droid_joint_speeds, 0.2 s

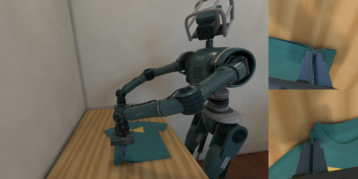R joints 76 22 -99 57 85 -70 -53, 581 -179 40, 3 -1 -100, -100 0 -3, 4. L joints 73 27 -93 58 80 -71 -57, 583 219 40, 4 1 -100, 100 0 4, 5. Torso joints 447. Base. Camera 551 817 510, -7 -97 -23, -99 9 -7

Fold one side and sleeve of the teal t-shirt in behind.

[0.13, 0.09, 0.02, 0.21, -0.07, -0.07, 0.13, 0.99, 0.10, 0.11, 0.05, 0.21, -0.03, -0.07, 0.08, 0.93, 0.000, 0.000, 0.000, 0.00]
